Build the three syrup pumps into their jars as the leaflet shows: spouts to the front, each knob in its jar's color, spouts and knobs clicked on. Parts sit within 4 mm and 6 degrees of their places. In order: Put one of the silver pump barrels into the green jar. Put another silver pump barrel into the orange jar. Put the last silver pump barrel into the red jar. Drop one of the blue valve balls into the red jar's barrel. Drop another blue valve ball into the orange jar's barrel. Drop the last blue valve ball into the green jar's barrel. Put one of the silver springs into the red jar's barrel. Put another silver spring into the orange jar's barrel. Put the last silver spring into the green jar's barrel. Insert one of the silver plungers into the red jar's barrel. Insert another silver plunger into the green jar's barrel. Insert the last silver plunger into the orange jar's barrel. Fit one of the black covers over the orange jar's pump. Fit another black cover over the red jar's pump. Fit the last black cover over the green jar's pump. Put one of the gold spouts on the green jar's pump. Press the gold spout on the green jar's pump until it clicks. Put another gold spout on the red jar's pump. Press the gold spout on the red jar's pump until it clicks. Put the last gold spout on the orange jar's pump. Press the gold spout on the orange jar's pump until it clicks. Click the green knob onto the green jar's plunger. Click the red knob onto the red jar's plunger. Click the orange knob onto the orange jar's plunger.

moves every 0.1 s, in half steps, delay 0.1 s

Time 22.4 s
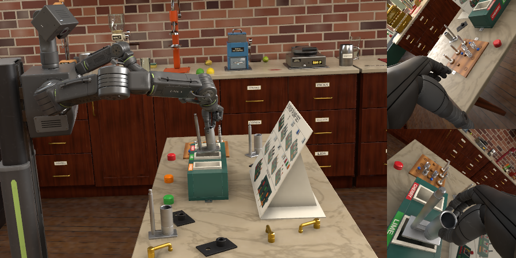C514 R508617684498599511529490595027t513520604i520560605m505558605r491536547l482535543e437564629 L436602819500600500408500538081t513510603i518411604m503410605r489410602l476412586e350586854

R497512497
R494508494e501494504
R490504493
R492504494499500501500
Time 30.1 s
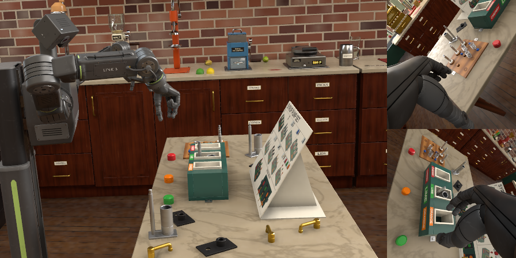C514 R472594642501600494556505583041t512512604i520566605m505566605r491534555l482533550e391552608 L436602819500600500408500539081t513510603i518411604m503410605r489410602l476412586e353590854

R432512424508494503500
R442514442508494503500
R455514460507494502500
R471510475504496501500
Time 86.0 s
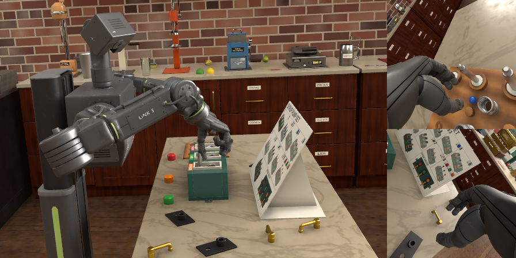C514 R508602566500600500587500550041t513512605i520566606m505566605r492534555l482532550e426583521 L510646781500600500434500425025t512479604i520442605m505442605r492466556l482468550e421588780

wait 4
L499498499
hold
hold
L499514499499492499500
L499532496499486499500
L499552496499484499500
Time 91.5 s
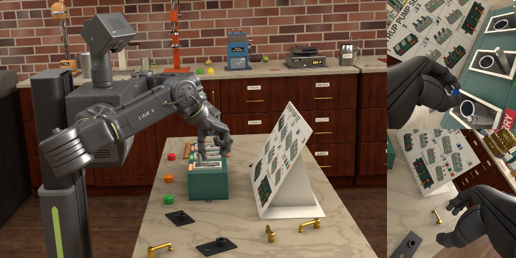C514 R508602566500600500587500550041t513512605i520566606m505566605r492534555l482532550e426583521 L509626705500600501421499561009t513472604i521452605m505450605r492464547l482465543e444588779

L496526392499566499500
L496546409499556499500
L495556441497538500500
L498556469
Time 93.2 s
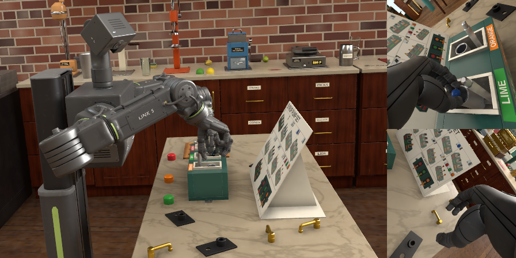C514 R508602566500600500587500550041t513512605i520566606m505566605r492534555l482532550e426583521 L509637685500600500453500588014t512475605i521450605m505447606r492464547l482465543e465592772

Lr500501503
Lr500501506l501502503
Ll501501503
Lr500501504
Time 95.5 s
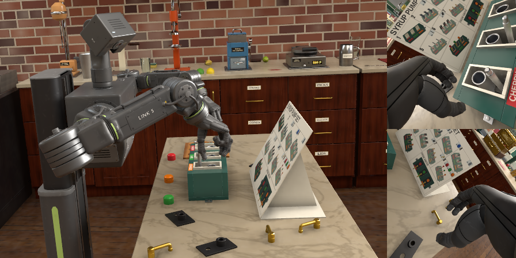C514 R508602566500600501587500550041t513512605i520566606m505566605r492534555l482532550e426583521 L509626729500600499419500559035t512485605i520437605m505437606r492466555l482467550e427588780

L499538634501460499500
L498538630503462500500
L498538624503464500500
L499538617503466500500
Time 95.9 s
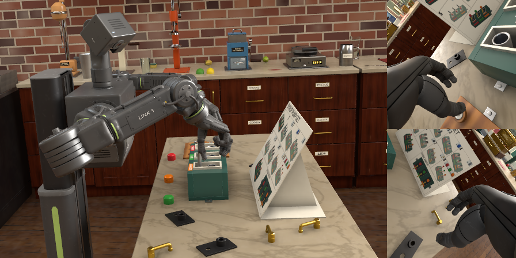C514 R508602566500600501587500550041t513512605i520566606m505566605r492534555l482532550e426583521 L510633754500600499407500537035t512485605i520437605m505437606r492466555l482467550e416587779

L500538600501470499500
L499536576500478500500
L498528549500484500500e497504500
L500516525e500504500
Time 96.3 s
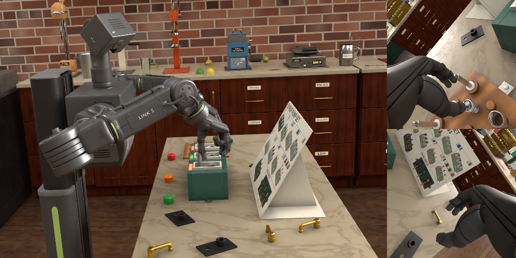C514 R508602566500600500587500550041t513512605i520566606m505566605r492534555l482532550e426583521 L510639768500600499403500523035t512485605i520437605m505437606r492466555l482467550e414587778

L498506510503496500500e501508501
Le500506500
hold
hold
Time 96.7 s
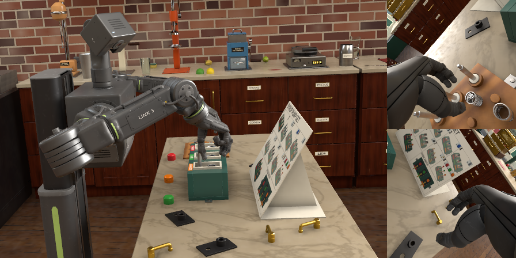C514 R508602566500600500587500550041t513512605i520566606m505566605r492534555l482532550e426583521 L510641772500600499402500520035t512485605i520437605m505437606r492466555l482467550e414588778

hold
L500516497500494500500
L500532494500488500500
L500552494500486500500
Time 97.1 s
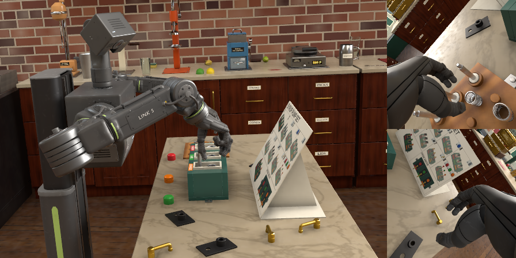C514 R508602566500600500587500550041t513512605i520566606m505566605r492534555l482532550e426583521 L510642772500600500402500518035t512485605i520437605m505437606r492466555l482467550e414588778

L500560494500488500500
L500558497
L499548499
L497530500
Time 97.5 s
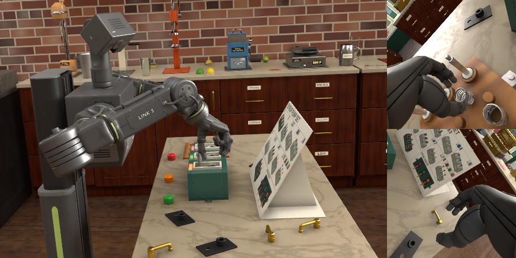C514 R508602566500600500587500550041t513512605i520566606m505566605r492534555l482532550e426583521 L510652771499600500401500512035t512485605i520437605m505437606r492466555l482467550e416588779

L497514500
hold
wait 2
Lt500494500i500504500m500506500
hold
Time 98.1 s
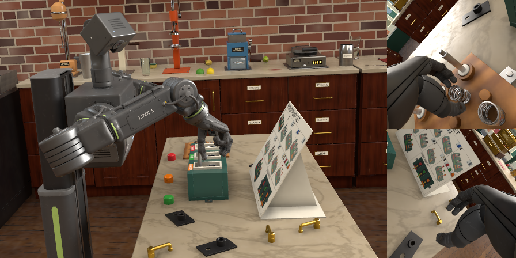C514 R508602566500600500587500550041t513512605i520566606m505566605r492534555l482532550e426583521 L510655771500600500401500512035t512485605i520437605m505437606r492466555l482467550e417588779

Lt500494500i500504501m500506500
Lt500495500i500504501m500506500
Lt500495500i500505500m500506500
Lt500498500i500507500m500503500
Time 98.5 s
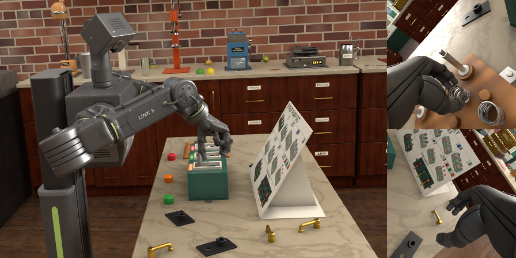C514 R508602566500600500587500550041t513512605i520566606m505566605r492534555l482532550e426583521 L510655771500600500401500512023t512478605i520441606m505443606r492466555l482467550e417588779

Lt500501499i500507499m500500499
Lt501494498i500503499m500504498
Lt501488497i499503498m500506498r500499498l500499498
Lt501489498i499501499m500504499r500500497l501500498
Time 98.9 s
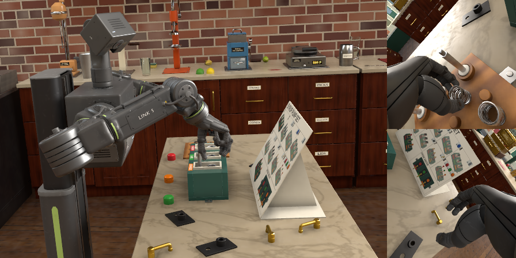C514 R508602566500600500587500550041t513512605i520566606m505566605r492534555l482532550e426583521 L510655771500600500401500512021t512480605i520446606m505446605r492466555l482467550e417588779

Lt501490498i499503499m500504499l501500498
Lt501490498i500505499m500505498r500500498l501500498
Lr500500498l500500498
Lr500500498l500500498
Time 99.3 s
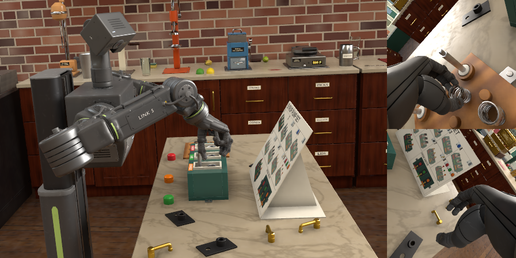C514 R508602566500600500587500550041t513512605i520566606m505566605r492534555l482532550e426583521 L510655771500600500401500512020t513477604i520445605m505446606r492466552l483467547e417588779

hold
Lr500500498l500500498
L499496499
L499478499
L499454499r499499499l500499499
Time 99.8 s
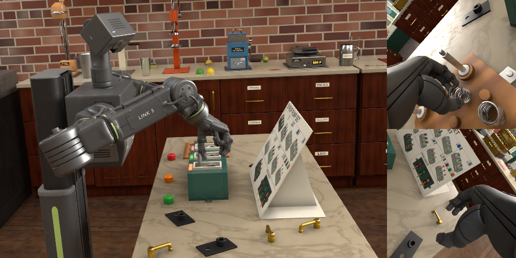C514 R508602566500600500587500550041t513512605i520566606m505566605r492534555l482532550e426583521 L510655771500600500401500512019t513477605i521445605m505446605r492466549l482467545e417588779

L497422491501504499500
L498402477500512500500
L497408442500532500500r500499499l500499499
L497428408500552500500t501488497i499505499m500506498e511508503
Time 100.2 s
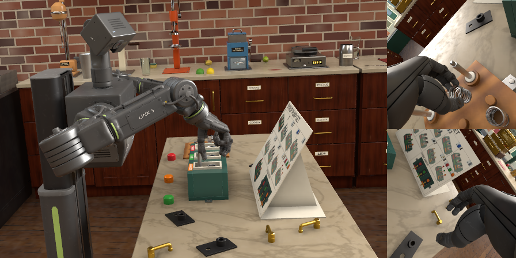C514 R508602566500600500587500550041t513512605i520566606m505566605r492534555l482532550e426583521 L510644770500600500401500514019t513477605i521445605m505446605r491466548l482466544e415587778

L498448380500568500500t501487497i498506499r500499499
L498458368500574500500i498506498m500507497r500499499
L497464364500578500500
L495466363497578500500
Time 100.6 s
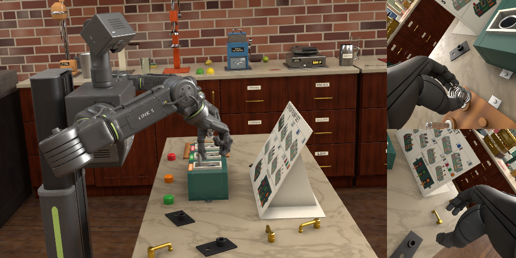C514 R508602566500600500587500550041t513512605i520566606m505566605r492534555l482532550e426583521 L510634753500600501411500545019t513477605i520445606m506446605r492465547l482465543e418588779

L497466361497578500500
L497468364497578500500
L497474367500576500500
L497486378500570500500
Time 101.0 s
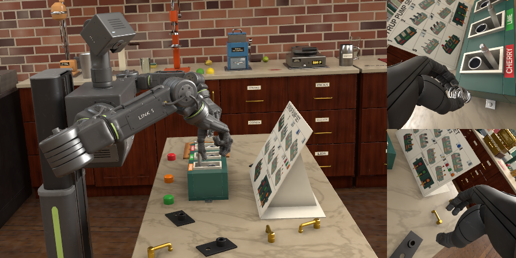C514 R508602566500600500587500550041t513512605i520566606m505566605r492534555l482532550e426583521 L510628731500600501438500579019t513477605i520445605m506446605r492464547l482465543e430588780

L496506409499550501500
L497524445497530500500
L496526476
hold
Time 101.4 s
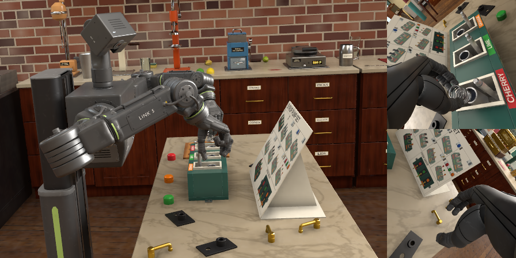C514 R508603566500600500587500550041t513512605i520566606m505566605r492534555l482532550e426583521 L510628714500600501466499594019t513477605i520445605m506447605r492464547l482465543e444589779

hold
hold
hold
hold
L500504500
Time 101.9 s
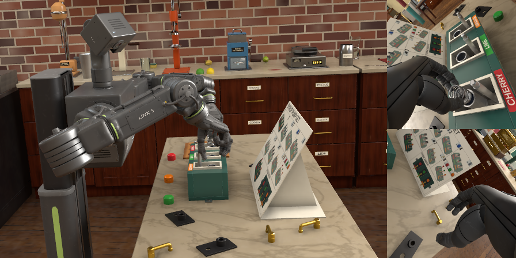C514 R508602566500600500587500550041t513512605i520566606m505566605r492534555l482532550e426583521 L510630713500600500468500595019t513477605i520445605m506447605r492464547l482465543e444589779

L503508500
L503512500
L503514500
L500514500
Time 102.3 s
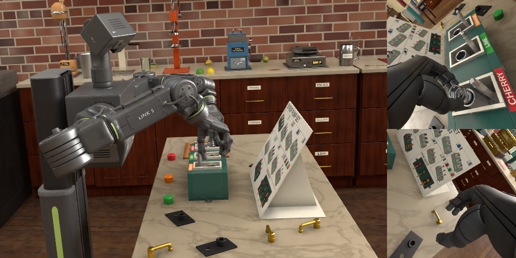C514 R508602566500600500587500550041t513512605i520566606m505566605r492534555l482532550e426583521 L510632713500600500468500595019t513477605i520445605m506447605r492464547l482465543e445589779

L499514501
L497512500
L497512500
L497514500
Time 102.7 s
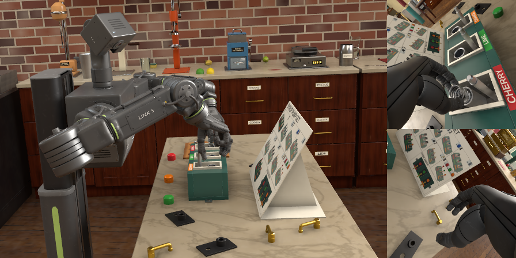C514 R508602566500600500587500550041t513512605i520566606m505566605r492534555l482532550e426583521 L510634713500600500468500595019t513477605i520445605m506447605r492464547l482465543e445590779

L497514500
hold
hold
hold
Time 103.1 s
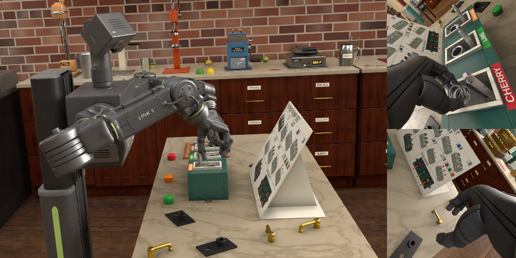C514 R508602566500600500587500550041t513512605i520566606m505566605r492534555l482532550e426583521 L510636713500600500468500595019t513477605i520445605m506447605r492464547l482465543e445590779

Li500505499
Lt500494499i500502500m500503499
Lt500501500i499500500m500499500
Li499499500
Lt500502500i500498500m500498500
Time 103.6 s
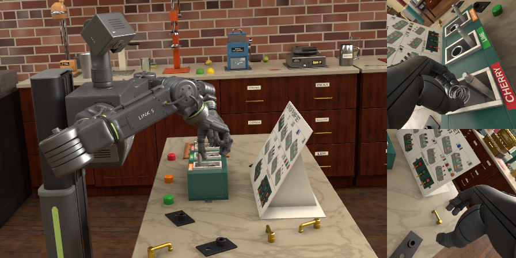C514 R508602566500600500587500550041t513512605i520566606m505566605r492534555l482532550e426583521 L510636713500600500468500595021t513478605i520444606m506446605r492464547l482465543e445590779

Lt500502500i500498500m500498500
Lt500503500i500497500m500497500
Lt500504500i500496500m500494500r500502502l500502502
Lr500502505l500502505
